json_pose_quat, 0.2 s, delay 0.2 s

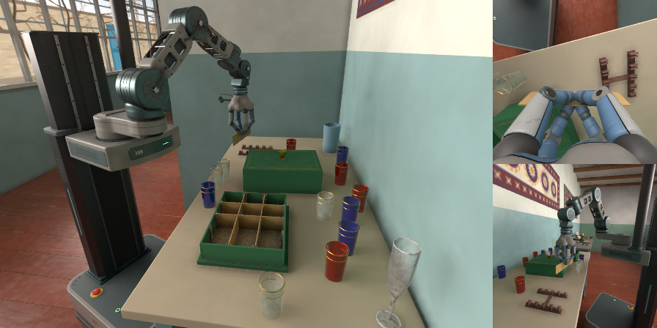R 259 448 149, 1 1 -100, 56 83 1, 4, tips 0 -11 157, 12 0 157, 0 12 157, -11 0 157. Base. Camera 933 -508 481, -52 76 -39, 83 56 -2
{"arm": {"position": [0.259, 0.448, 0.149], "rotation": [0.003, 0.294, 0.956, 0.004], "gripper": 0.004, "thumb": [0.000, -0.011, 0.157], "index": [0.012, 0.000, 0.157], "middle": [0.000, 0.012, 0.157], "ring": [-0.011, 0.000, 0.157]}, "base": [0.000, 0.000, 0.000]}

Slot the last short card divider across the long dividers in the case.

{"arm": {"position": [0.321, 0.362, 0.149], "rotation": [0.003, 0.409, 0.912, 0.006], "gripper": 0.000, "thumb": [0.000, -0.001, 0.151], "index": [-0.005, 0.000, 0.147], "middle": [0.000, -0.005, 0.147], "ring": [0.006, 0.000, 0.146]}}
